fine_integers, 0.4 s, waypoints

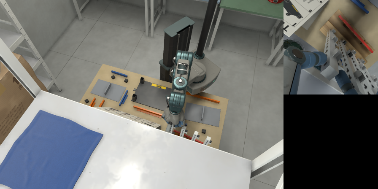R 301 -470 346, 0 0 -100, 91 42 0, 27, tips 0 -22 157, 124 0 138, 0 23 157, -124 0 138. Base. Camera 626 -888 1481, -44 30 -85, 62 78 -4
30090,-47047,34567,16950,26438,2,2686,0,-2240,15748,12446,0,13765,0,2346,15724,-12449,0,13762,0,0,0

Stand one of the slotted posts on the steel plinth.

30089,-47043,34574,16945,26440,6,1472,0,-1491,15753,12397,0,13814,0,1709,15725,-12397,0,13814,2,0,0
